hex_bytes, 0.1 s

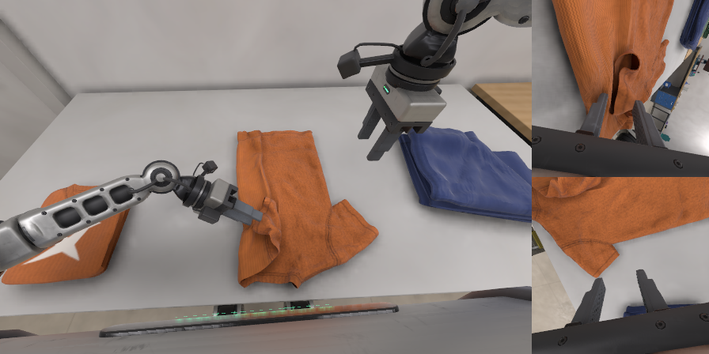R 193 262 260, -1 100 -1, -3 1 100, 45. L -33 430 186, 80 58 -16, 57 -82 -12, 36. Base. Head -4 55. Camera 1274, 0 82 57, 100 0 0

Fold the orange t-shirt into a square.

80080080080080080097C8018257DF88F803805A5E800800800800800
